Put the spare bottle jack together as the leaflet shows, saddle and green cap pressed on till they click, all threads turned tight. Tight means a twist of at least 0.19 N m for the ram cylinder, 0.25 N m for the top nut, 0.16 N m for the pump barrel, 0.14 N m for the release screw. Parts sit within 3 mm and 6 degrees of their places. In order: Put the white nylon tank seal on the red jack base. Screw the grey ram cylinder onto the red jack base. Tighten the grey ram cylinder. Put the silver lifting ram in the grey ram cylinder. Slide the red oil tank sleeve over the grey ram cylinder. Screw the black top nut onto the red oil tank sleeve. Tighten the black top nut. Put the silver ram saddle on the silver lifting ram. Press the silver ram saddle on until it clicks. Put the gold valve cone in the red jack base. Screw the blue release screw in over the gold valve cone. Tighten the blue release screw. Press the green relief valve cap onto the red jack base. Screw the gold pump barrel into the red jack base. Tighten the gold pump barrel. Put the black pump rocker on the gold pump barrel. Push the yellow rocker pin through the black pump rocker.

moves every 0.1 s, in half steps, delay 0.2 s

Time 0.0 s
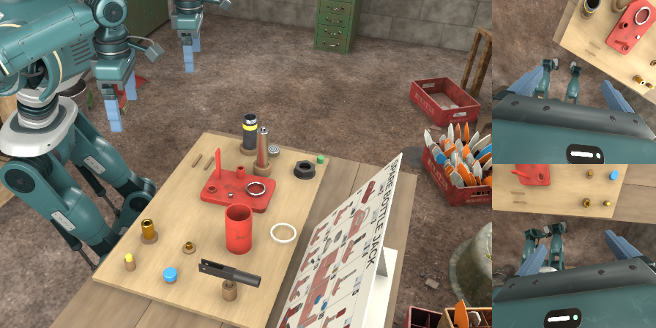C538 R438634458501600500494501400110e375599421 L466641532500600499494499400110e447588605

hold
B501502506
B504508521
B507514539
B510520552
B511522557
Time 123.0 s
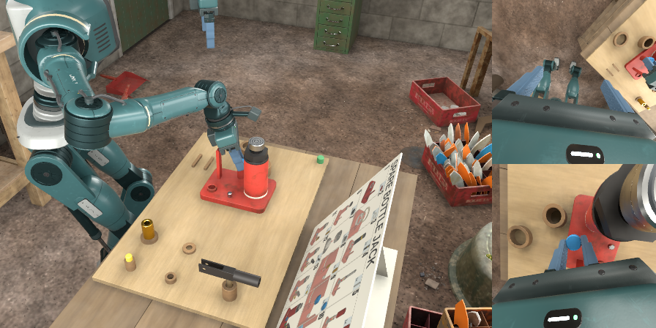C538 R496694492533594504505502400026e425628439 L474641567500600499517499401110e439588634

hold
R500506500500534500500
R500506500500570500500
R500506500499594502500
R500506500501606503500e556500534
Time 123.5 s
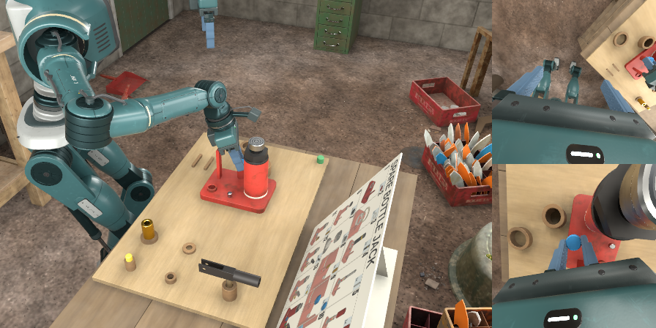C538 R496694492533595501496502400026e426628440 L474641567501600499517499401110e439588634

R500506500502610501500
R500506500500612500500
R500506500502614501500
R500506500502614501500
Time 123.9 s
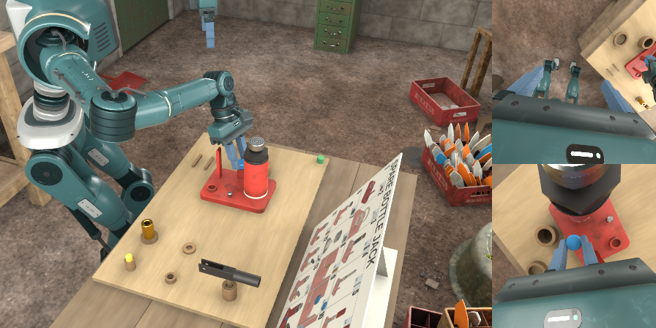C538 R496694492523595480429502429026e437628447 L474641567501600499517499401110e439588634

R500504500500610500500e536506535
R501504503500606500500
R501504503500588500500
R501504503500562500500
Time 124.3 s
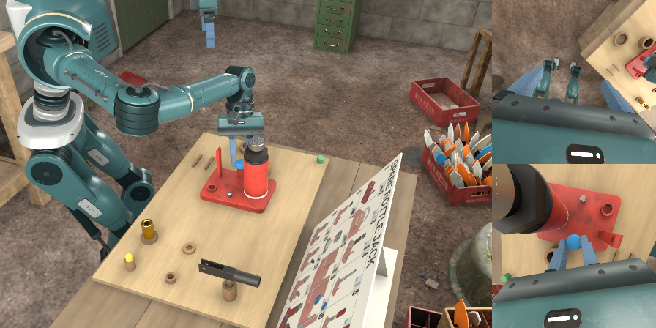C538 R496695492499596470400500505026e446630455 L474641567501600499517499401110e439588634

R501504503500534500500
R501504503500510500510
R501504503500502500509
hold
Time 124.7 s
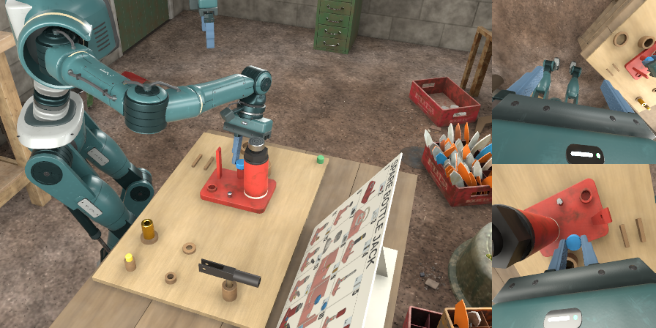C538 R496695492484595475414499552026e449631458 L474641567501600499517499401110e439588634

hold
R498500499500494500500
R501500498500466500500
R501500498501434498500
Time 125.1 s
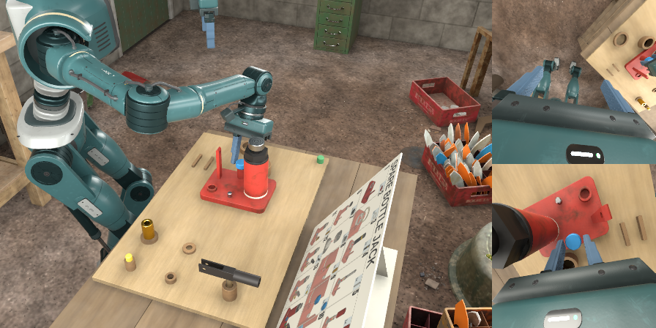C538 R496695492484595475415499552035e449632458 L474641567500600499517499401110e439588634

R500500500501408498500
R498500499500394500500
R500500500499390502500e466486466
R500500500500390500500
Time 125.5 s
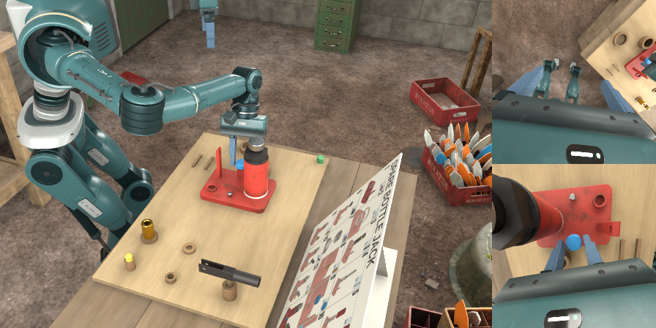C538 R496695492498596471401501511035e447631455 L474641567500600499517499401110e439588634

R500500500500390500500
R501500498500390500500
R500500500499388502500
R500500500500394500500
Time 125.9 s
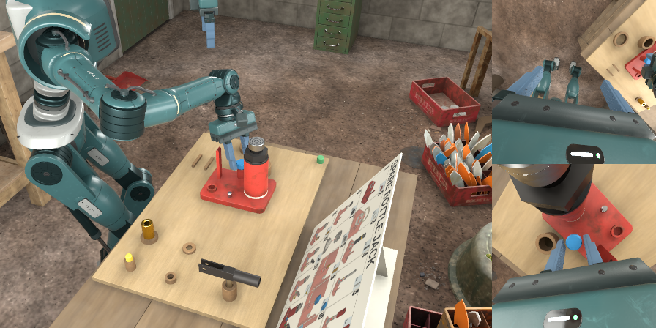C538 R496695492522595478424502435035e438629447 L474641567500600499517499401110e439588634

R500500500500414500500
R501500498500438500465
R500500500500468500500
hold
